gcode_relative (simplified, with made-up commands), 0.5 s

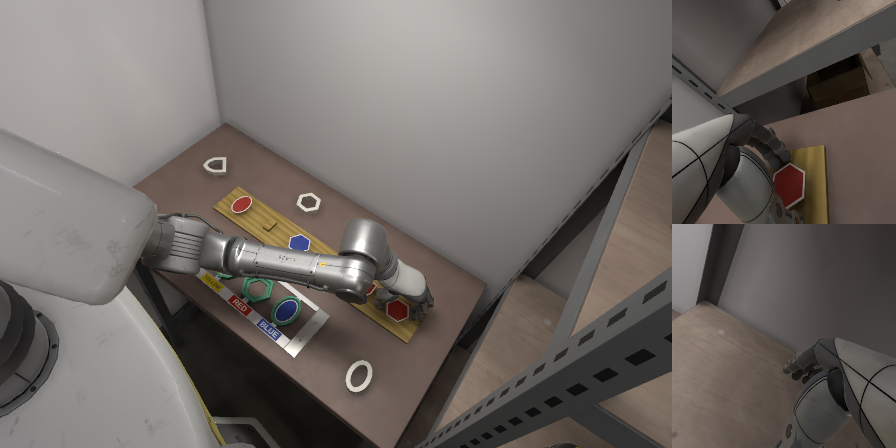R 578 -456 219, 0 0 -100, 100 0 0, 104, tips 9 -10 133, 25 112 135, 7 113 135, -11 113 131. L 556 -56 27, 0 0 -100, -63 77 0, 59, tips 12 -12 134, 26 -88 135, 7 -88 135, -11 -43 71. Camera 117 -184 869, 48 36 -80, 70 -70 10

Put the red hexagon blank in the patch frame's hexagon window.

T2 G91 G1 X-0.1 Y0.5 Z-0.2 A0.0 B0.0 C0.0 S46.9
T2 M100 (thumb) 1.3 -4.6 0.0
T2 M100 (index) 0.0 6.9 0.0
T2 M100 (middle) -0.1 7.7 0.1
T2 M100 (ring) 1.2 0.0 -0.3
